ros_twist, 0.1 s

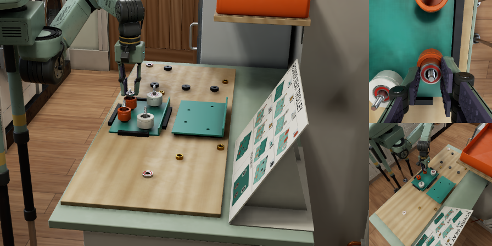R 494 -3 88, 0 0 -100, -99 13 0, 25. Base. Camera 617 -1782 796, 2 91 -42, 100 -2 2

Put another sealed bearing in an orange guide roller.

twist: {linear: {x: 0.001, y: 0.000, z: -0.032}, angular: {x: 0.00, y: 0.00, z: 0.00}}
gripper: {position: 0.017}
cmd_vel: {linear: {x: 0.000, y: 0.000}, angular: {z: 0.00}}
